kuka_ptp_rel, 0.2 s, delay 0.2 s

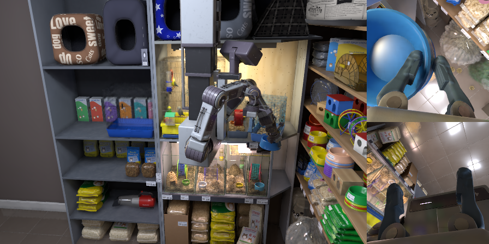R joints 167 -2 68 92 53 -75 15, 254 18 358, 0 0 -100, 0 -100 0, 72. L joints 148 -1 1 123 34 -7 35, 382 350 144, 25 54 -80, 72 -66 -22, 14. Torso joints 603. Base. Camera 398 -1414 894, -31 89 -34, 95 33 -2

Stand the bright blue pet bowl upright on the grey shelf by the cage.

R: PTP_REL {A1 -0.02, A2 0.03, A3 0.08, A4 0.06, A5 0.02, A6 0.02, A7 0.07}
L: PTP_REL {A1 0.02, A2 0.01, A3 -0.01, A4 0.09, A5 0.00, A6 0.05, A7 0.02}
L: GRIP(9.0)
SET_base({forward -50.4, left -35.4, turn_left 2.72})
